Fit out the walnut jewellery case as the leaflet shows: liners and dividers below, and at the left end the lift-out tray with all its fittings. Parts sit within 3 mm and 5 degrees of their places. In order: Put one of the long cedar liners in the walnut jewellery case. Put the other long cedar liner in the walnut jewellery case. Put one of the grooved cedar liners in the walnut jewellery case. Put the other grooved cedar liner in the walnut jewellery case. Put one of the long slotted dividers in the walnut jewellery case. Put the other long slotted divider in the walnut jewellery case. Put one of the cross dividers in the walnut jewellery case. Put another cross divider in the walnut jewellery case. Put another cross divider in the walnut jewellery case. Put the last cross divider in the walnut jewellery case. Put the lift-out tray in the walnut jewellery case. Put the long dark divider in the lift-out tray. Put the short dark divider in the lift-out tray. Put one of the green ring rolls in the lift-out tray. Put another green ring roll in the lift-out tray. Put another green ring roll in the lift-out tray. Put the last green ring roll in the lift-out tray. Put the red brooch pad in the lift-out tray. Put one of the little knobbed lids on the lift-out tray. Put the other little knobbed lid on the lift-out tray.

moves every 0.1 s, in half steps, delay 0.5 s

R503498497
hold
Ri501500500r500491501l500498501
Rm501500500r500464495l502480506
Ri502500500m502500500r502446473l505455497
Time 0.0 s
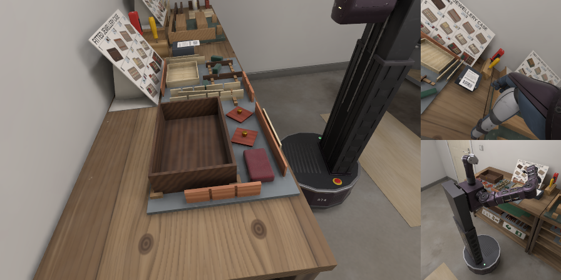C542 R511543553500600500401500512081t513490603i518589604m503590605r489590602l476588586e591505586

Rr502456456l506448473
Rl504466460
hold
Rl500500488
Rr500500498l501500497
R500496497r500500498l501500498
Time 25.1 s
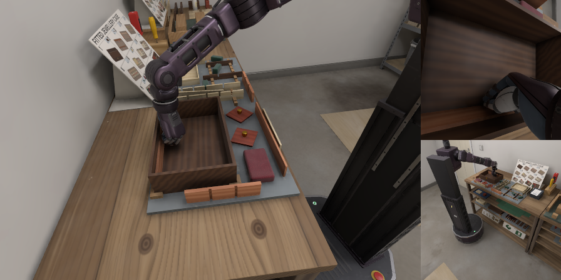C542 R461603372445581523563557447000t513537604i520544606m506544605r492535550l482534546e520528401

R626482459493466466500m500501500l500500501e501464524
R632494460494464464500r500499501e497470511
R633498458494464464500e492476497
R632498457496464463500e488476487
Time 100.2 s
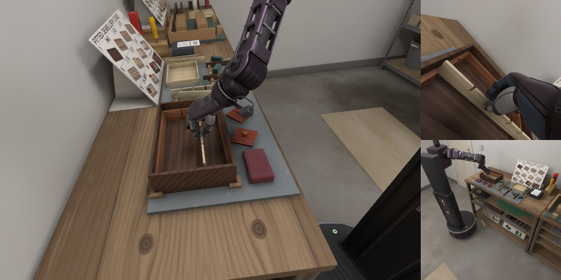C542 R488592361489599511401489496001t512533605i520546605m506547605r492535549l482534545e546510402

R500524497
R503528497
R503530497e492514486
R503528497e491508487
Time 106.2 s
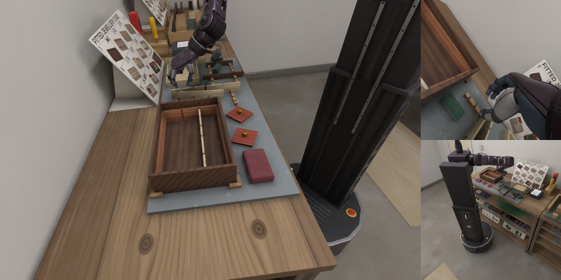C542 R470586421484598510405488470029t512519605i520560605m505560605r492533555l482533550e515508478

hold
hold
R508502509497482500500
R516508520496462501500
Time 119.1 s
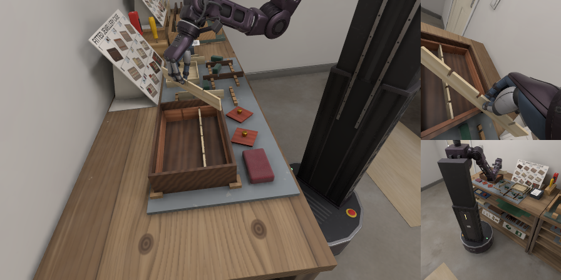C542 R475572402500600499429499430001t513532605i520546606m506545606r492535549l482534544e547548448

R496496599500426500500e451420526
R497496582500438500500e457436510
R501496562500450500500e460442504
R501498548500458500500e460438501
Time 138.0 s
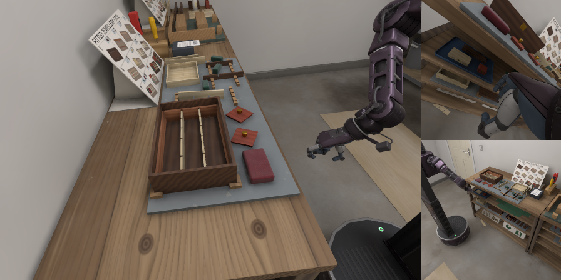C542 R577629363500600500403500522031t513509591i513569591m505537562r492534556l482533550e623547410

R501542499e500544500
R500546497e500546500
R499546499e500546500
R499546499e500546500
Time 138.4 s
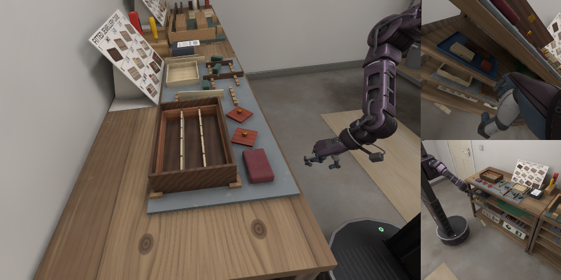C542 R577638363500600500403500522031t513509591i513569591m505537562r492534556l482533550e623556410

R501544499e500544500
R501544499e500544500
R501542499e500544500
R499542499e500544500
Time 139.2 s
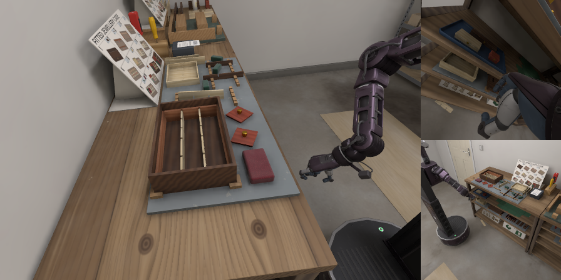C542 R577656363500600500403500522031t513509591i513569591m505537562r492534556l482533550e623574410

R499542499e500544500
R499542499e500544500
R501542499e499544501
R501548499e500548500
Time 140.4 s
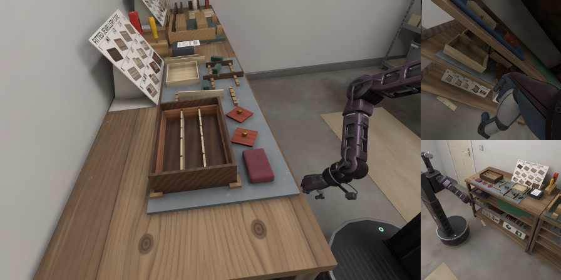C542 R577682363500600500403500522031t513509591i513569591m505537562r492534556l482533550e623600410

R500546500e500546500
R500546497e500546500
R500544497e500546500
R501542499e499544501
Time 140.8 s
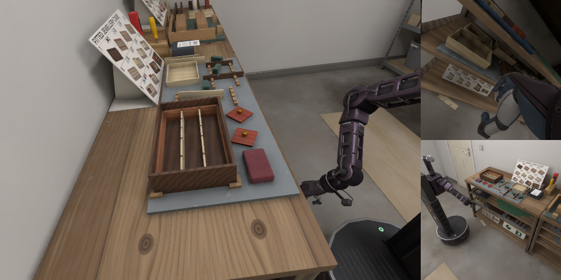C542 R577691363500600500403500522031t513509591i513569591m505537562r492534556l482533550e623609410

R500534500e498540504
R500526500e498532504
R500518500e500522503
R500512500e500512500
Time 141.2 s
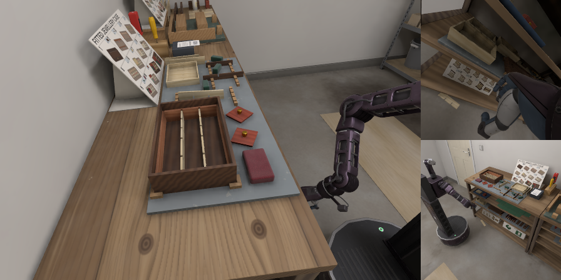C542 R577700363500600500403500522031t513509591i513569591m505537562r492534556l482533550e623618410

hold
hold
R501502499
hold
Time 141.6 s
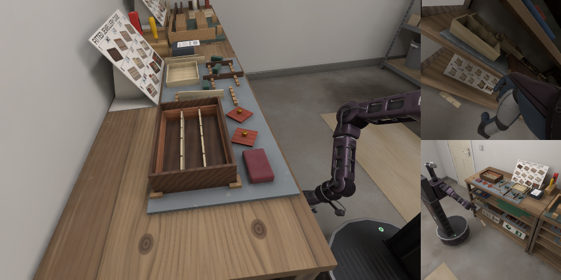C542 R577706363500600500403500522031t513509591i513569591m505537562r492534556l482533550e623626411

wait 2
R499502499
R499508499e500508500
R499514499e500516500
R501522499e501524501
R501528499e500530500
R501536499e500536500
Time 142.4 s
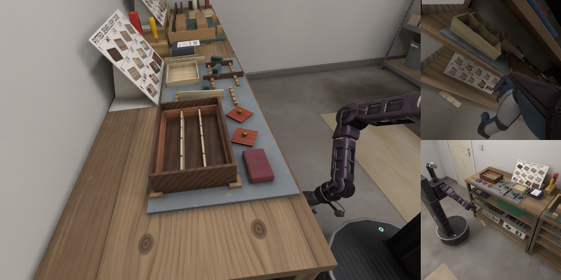C542 R577707363500600500403500522031t513509591i513569591m505537562r492534556l482533550e623627411

R500542500e500542500
R500550500e500548500
R500556500e500552497
R500556497e502552496
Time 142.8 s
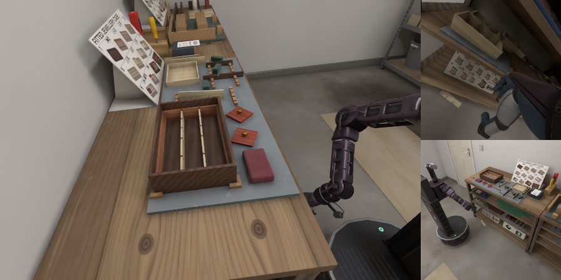C542 R577710363500600500403500522031t513509591i513569591m505537562r492534556l482533550e623630411

R501552499e500550497
R500550500e501550499
R500548500e500548500
R499546499e500546500
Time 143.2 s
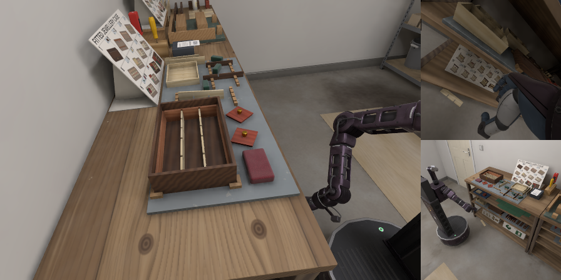C542 R577718363500600500403500522031t513509591i513569591m505537562r492534556l482533550e623638411

R500544497e499544501
R501544499e500546500
R500546500e500546500
R500546500e500546500
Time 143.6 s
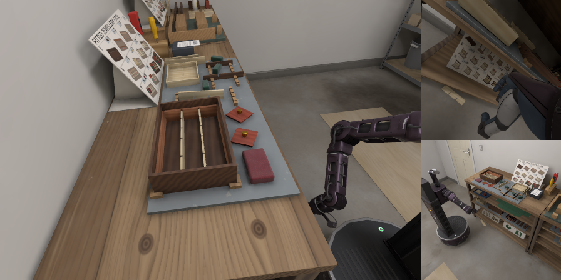C542 R577729363500600500403500522031t513509591i513569591m505537562r492534556l482533550e623648410

R499544499e500546500
R501546499e500546500
R500546500e500546500
R500544500e500546500
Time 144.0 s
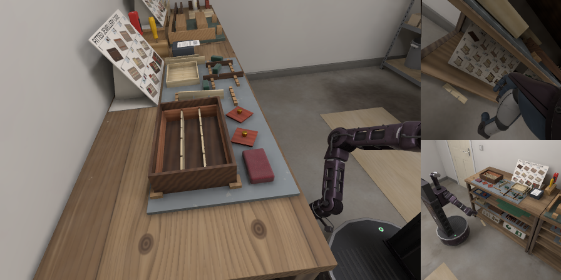C542 R577737363500600500403500522031t513509591i513569591m505537562r492534556l482533550e623657410

R500544500e500546500
R501544499e500546500
R500546500e500546500
R500546500e500546500
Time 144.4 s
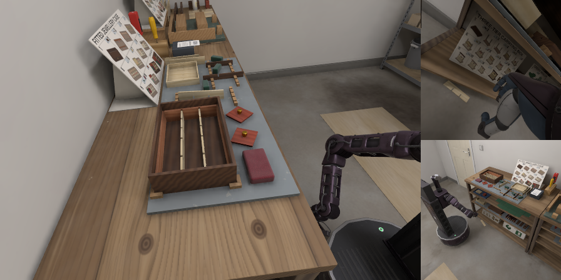C542 R577747363500600500403500522031t513509591i513569591m505537562r492534556l482533550e623666410

R500546500e500546500
R501544499e500546500
R499546499e500548500
R500548500e500550500
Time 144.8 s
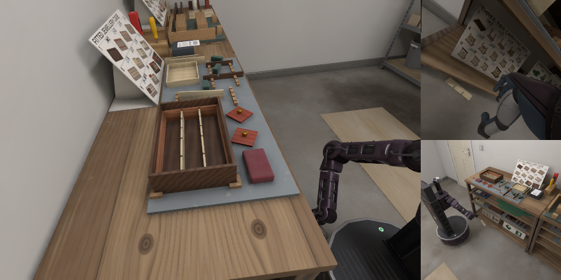C542 R577755363500600500403500522031t513509591i513569591m505537562r492534556l482533550e623675410

R500550500e500550500
R501546499e500548500
R500546500e500548500
R500546500e500548500
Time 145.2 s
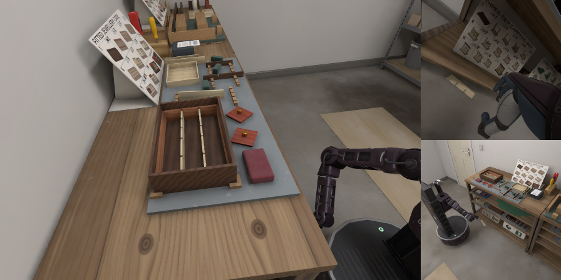C542 R577764363500600500403500522031t513509591i513569591m505537562r492534556l482533550e623683410

R500550500e499550499
R500550500e499550499
R500550500e499550499
R500548500e500548500
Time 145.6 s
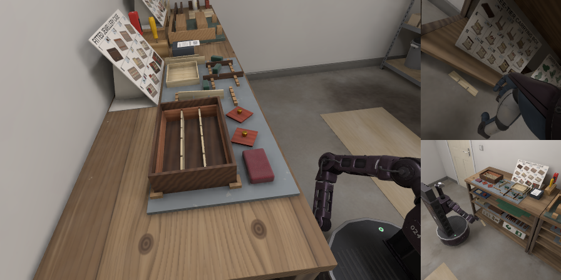C542 R577774363500600500403500522031t513509591i513569591m505537562r492534556l482533550e623693410

R500546500e500548500
R500546500e500548500
R501548499e501548499
R500546500e501546499
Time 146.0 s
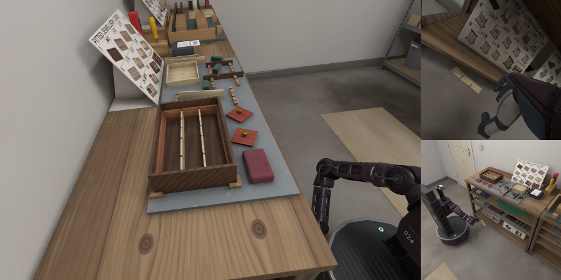C542 R577783363500600500403500522031t513509591i513569591m505537562r492534556l482533550e623702410

R499542499e500544500
R499538499e499542501
R501536499e498540504
R500530500e498536504
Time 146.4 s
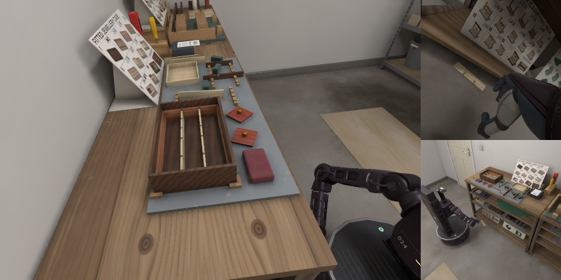C542 R577793363500600500403500522031t513509591i513569591m505537562r492534556l482533550e623712410

R500522500e500526503
R500514500e500516500
hold
hold
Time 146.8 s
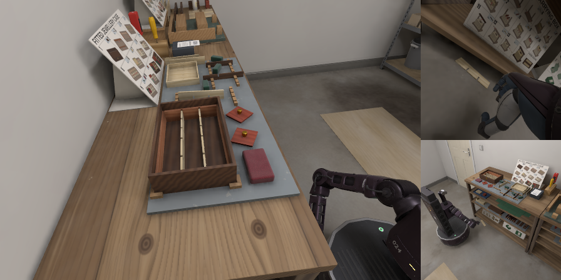C542 R577802363500600500403500522031t513509591i513569591m505537562r492534556l482533550e623722411

hold
R481516515491500503500
R462534530481500504500
R446548545474500505500
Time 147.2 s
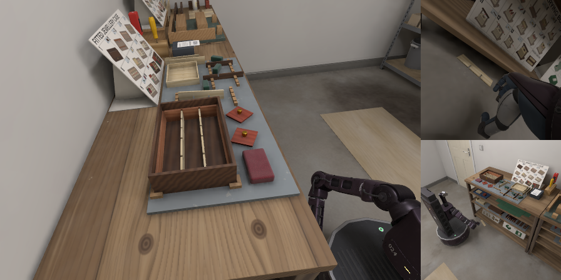C542 R577806363500600500403500522031t513509591i513569591m505537562r492534556l482533550e623726411

R440552547471500507500
R436556549470500509500
R433556548470500509500
R431550540474500508500
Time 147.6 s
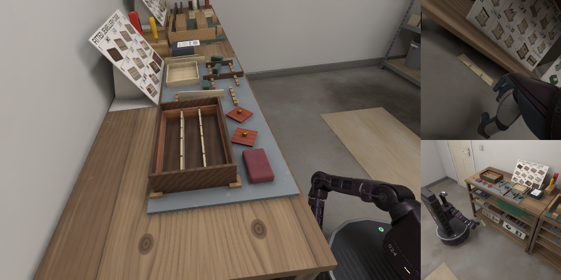C542 R577807363499600498403500522031t513509591i513569591m505537562r492534556l482533550e623726411

R431542531483500505500
R438532519491500503500
R450522511
R472510505
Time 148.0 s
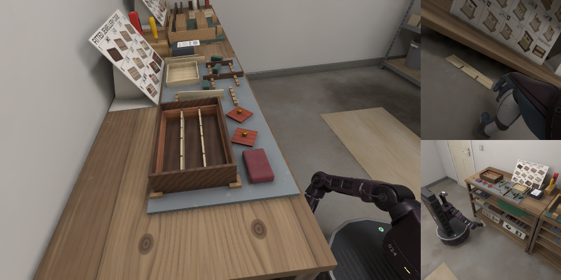C542 R565817372495598480403500522031t513509591i513569591m505537562r492534556l482533550e623727410

R487502501
hold
hold
hold
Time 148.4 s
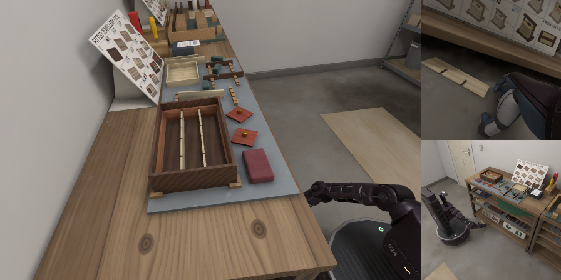C542 R552825378492594467402500522031t513509591i513569591m505537562r492534556l482533550e620734400

hold
hold
hold
hold
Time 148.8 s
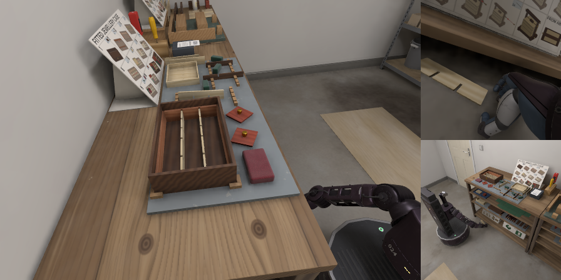C542 R548827378492594467403500522031t513509591i513569591m505537562r492534556l482533550e617736396

R501500501
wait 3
R499500499
R495500494
R492500491
R490500490499502499500
R492500491
R493500490
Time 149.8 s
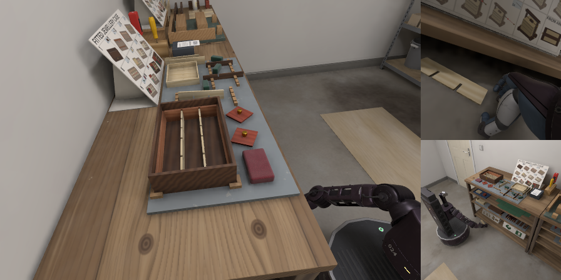C542 R548827379492594467403500522031t513509591i513569591m505537562r492534556l482533550e617736396

R495502488
R496502487
R496502487
R498502489
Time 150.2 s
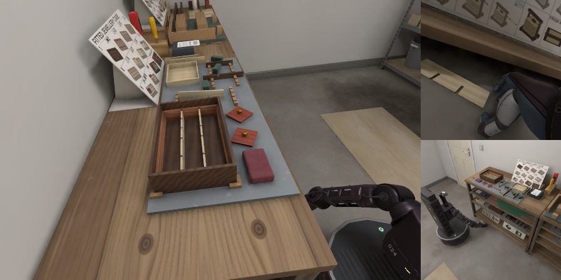C542 R547827377492594467403500523031t513509591i513569591m505537562r492534556l482533550e616736395

R497502491
R499502496
hold
hold
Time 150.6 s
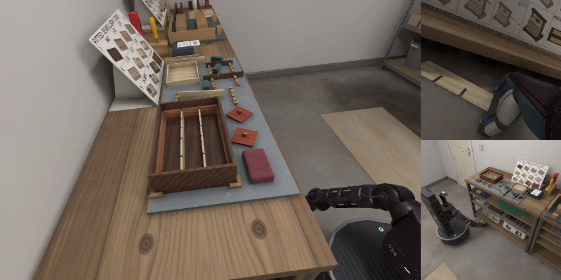C542 R546828375492594466403500523031t513509591i513569591m505537562r492534556l482533550e614736393

hold
hold
R500500500
R501502499
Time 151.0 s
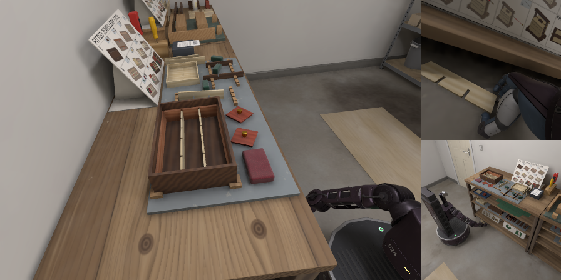C542 R545828373492594467403500523031t513509591i513569591m505537562r492534556l482533550e614737392

R500502497
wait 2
R500502500t500503500i500495500
Rt500505500
Rt500505500i500495500
R500500500t500506500i500495500
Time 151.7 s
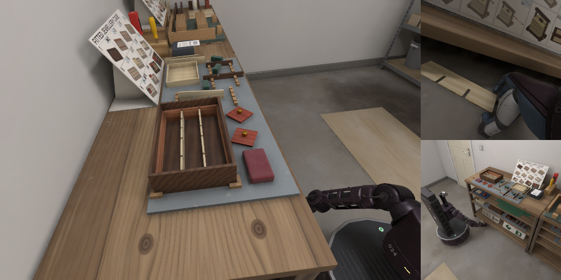C542 R545828373492594467403500523031t513510591i513569591m505537562r492534556l482533550e614737391

Ri500495500
Rt500505500i501495500
Rt500501500i500499500
Ri500498499m500500499r500500499l500500499
Rt500503499i501496499m500500497r500500497l500500498
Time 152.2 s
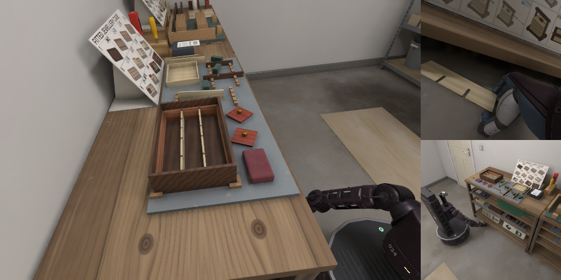C542 R546828373493594466403501523028t513511591i513565591m505537562r492534556l482533550e614737391

R499500499l501500498
Rt500504499i501495499m500500497l501500498
Rm500500497r500500498l501500498
Rr500500498
R500502500m500500497r500500498l500500498
Rr500500498
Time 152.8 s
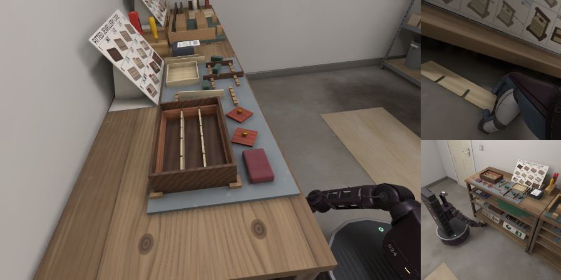C542 R546829373492594467403500523022t514514591i514561591m505537561r492534555l482533549e614737391

hold
Rm500501498r500501498l500501499
R500500500
hold
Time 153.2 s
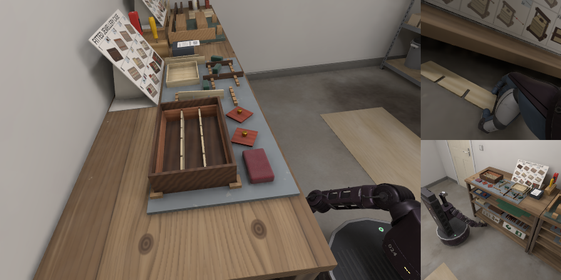C542 R545829373492594467403500523021t514515591i514561591m505537557r492534552l483533547e614737391

hold
R511498506503500500500r499501499l500501499
R522496515507500499500
R535496523514500498500
R539496527519500496500t499501499i500496499m500499501
R541498527523500495500m500499502r500500501l500500501
R541498527524498494500
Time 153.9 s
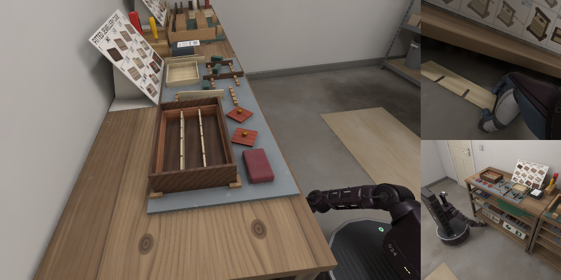C542 R545829373492594467403500523021t514515591i514561591m505538554r492535549l482534545e614737391

R541500527527500494500m500500502r500499502l500499502
R540500528529500493500
R536502524524500494500
R528504518519500494500
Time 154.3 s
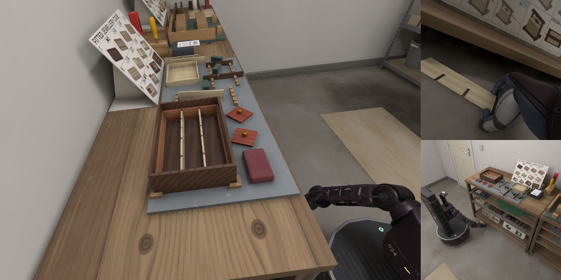C542 R551828377494596474403500523021t514516591i514561592m505538554r491535549l482535544e617735397

R517506512
hold
hold
Rt499502500
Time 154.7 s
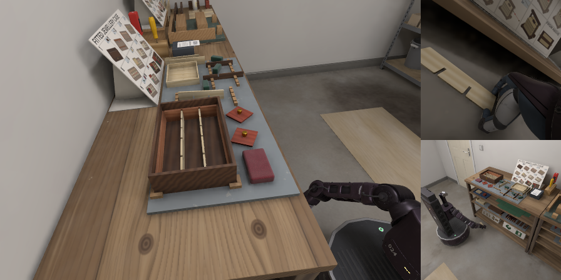C542 R559828383497600491403499523021t514515591i514561592m505537557r491535550l482534546e619732403

Rm500500499r500501499l501500499
Rt499503500i500495499l501501499
Rm500500498r500501498
Rl500501499
Ri501494499
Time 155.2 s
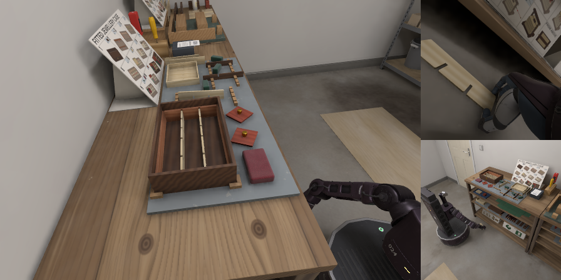C542 R562828386500600500403500523021t514516590i514561591m505537556r491535550l482534545e619731404

R501504501t500501500i501497500
R501502501t500499500i500499500m500500501r500500501l500500501
R501500501t499498500i499502500
Rt500495500i499505500
R499492496t499493501i499508500m500500502r500500501
R496480487t498495500i499507500m500500504r500498503l500500501e490486510
R493474471t499498500m500500505r500499504l501498503
R488480454i500501500m500500504
R484490439501502501500m500500503r500500502
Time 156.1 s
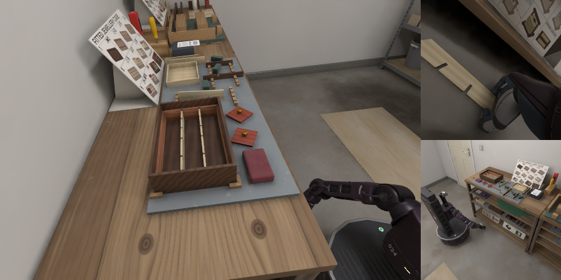C542 R563828386500600500403500523022t514515590i514562591m505537556r491535550l482535545e620731404

R483494434r500500502l500500501
R485496437l500500502
R485496448
R490496463
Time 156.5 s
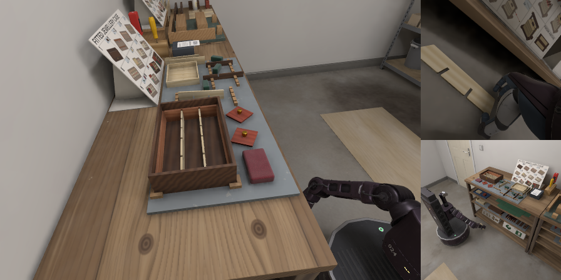C542 R562825384500600500403500523032t513509591i513570591m505537559r491534552l482534546e618729405

R494498481
hold
R500500500
hold
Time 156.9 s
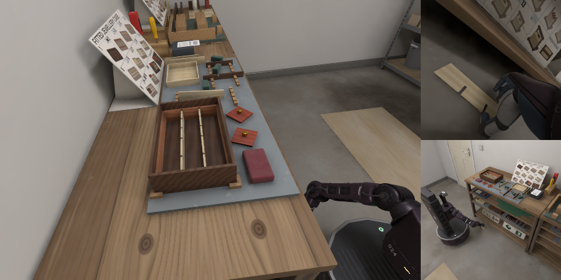C542 R559824372499600500403499524031t513509591i513570591m505537562r491534555l482533549e615732400

hold
hold
hold
R501516501501504499500
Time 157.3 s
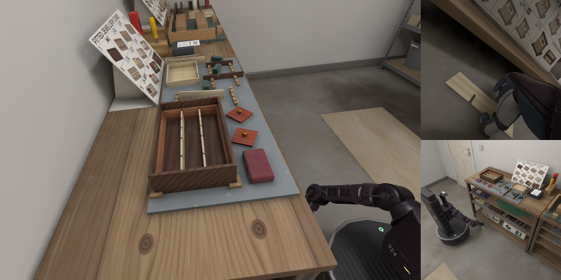C542 R558824367499600500403499524031t513509591i513570591m505537562r491534555l482533550e614733398

R501530501
R501526501500504497500
R500512500
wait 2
R500498500
hold
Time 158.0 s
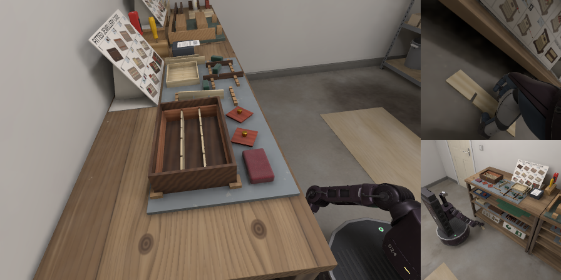C542 R558826367500600501403500526031t513509591i513570591m505537562r491534555l482533550e614735396

R500500500
R500502500
hold
R500502500
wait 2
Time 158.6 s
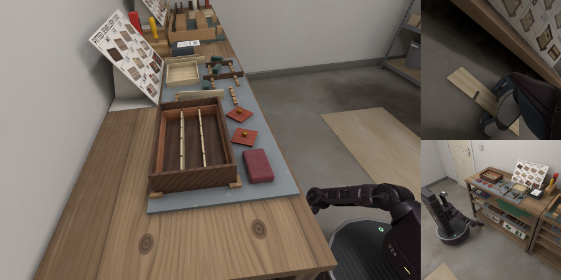C542 R558828367501600500404501526031t513509591i513570591m505537562r491534555l482533550e614735394

hold
Rt500505500i500495500
hold
Ri500495500
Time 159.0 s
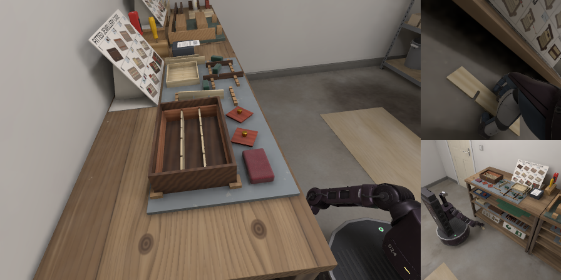C542 R558828367501600500404501526031t513509591i513570591m505537562r491534555l482533550e614736394

Rt501504500i501495500
Ri501495500
Ri501495500
Rt500499500i500499500
Rt499502499i500497499m500500498r500500498l500500499
R500502500m500500497l501500498
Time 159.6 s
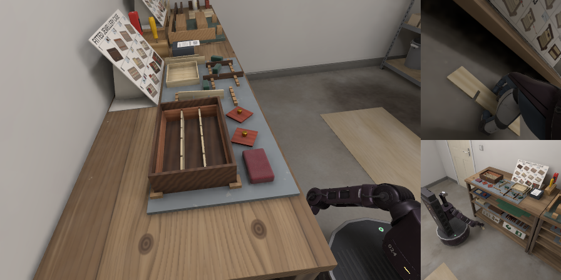C542 R558828367501600500404501526025t513513591i513565591m505537562r491534555l482533550e614736394

Rt500505499i500495499r500500497
R500502500i501495499m500500497l501500498
Rr500500498l500500498
Rm500500497r500500498l500500498
Rr500500498l500500498
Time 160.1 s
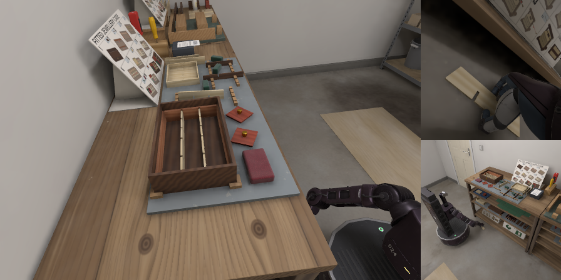C542 R558828367501600500404501526022t513514591i514561592m505537562r491534555l482533550e614736394

hold
Rm500500498r500500498l500501498
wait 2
R500494500
R500486500m500501499r500501499l500501499
R500480500
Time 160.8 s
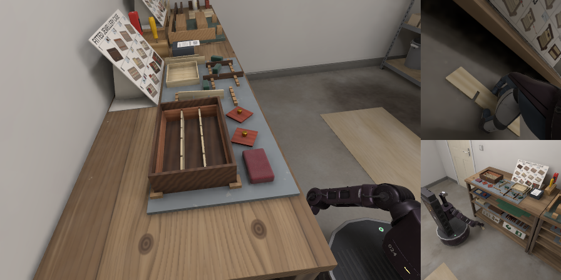C542 R558828367501600500404501526021t513515591i514561591m505537555r492534550l482533545e614736394

R500476500
R500468500
R500456500
R501446501
R500444500
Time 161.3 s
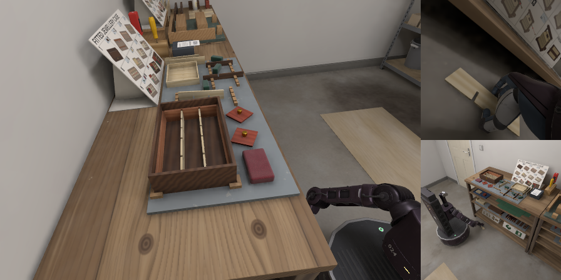C542 R558827367501600500404501526021t513516591i514561592m505537554r492534549l482534544e614735395

R500460500
R500482500
hold
hold
